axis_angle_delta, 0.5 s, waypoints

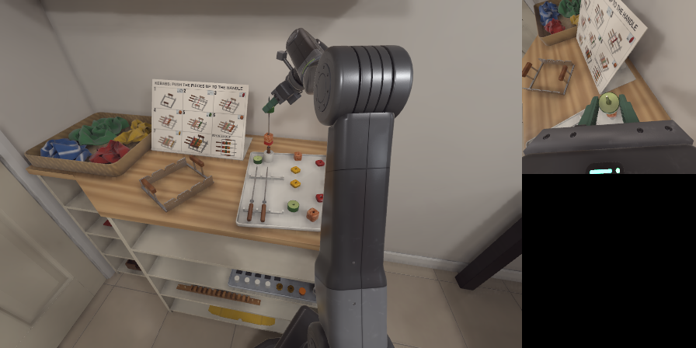R 504 518 359, -10 66 -74, 99 16 0, 36. Base. Head 40 39. Camera -103 56 673, 60 49 -63, 64 -77 0

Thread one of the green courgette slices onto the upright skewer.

position: 0.0 0.0 -8.4; rotation: -0.14 -0.93 -0.35 0.1; gripper: 2.6
base: 0.0 0.0 0.0
head: -0.1 0.0
